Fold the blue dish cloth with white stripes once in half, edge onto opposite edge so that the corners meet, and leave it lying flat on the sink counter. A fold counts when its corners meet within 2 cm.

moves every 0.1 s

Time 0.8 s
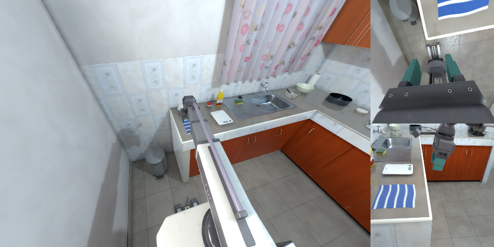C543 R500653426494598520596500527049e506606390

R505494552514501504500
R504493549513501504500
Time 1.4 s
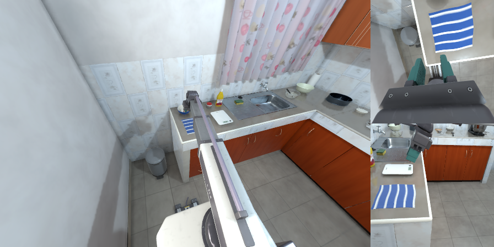C543 R503650452488590542597500526036e511606406

R501497511
R500498503
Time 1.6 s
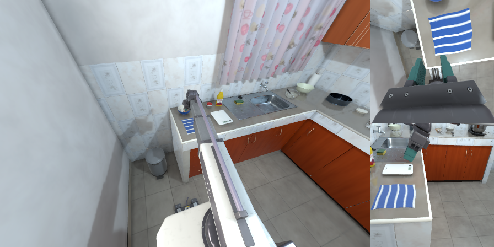C543 R503649454488589543597500526036e512606408

R500499500
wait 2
R500503500e500503500
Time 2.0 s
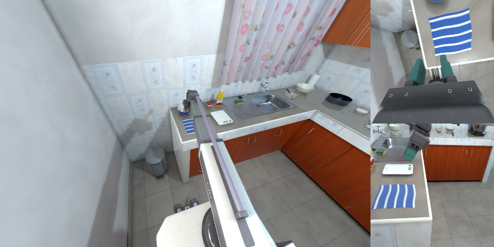C543 R503649454488589544597500525036e512606408

R500507500e500507500
R500512500e500513500
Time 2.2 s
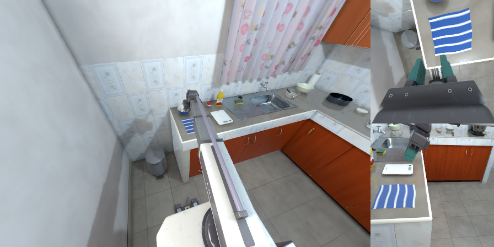C543 R503649454488589544597500525036e512606408

R500517500e500517500
R500522500e500521500
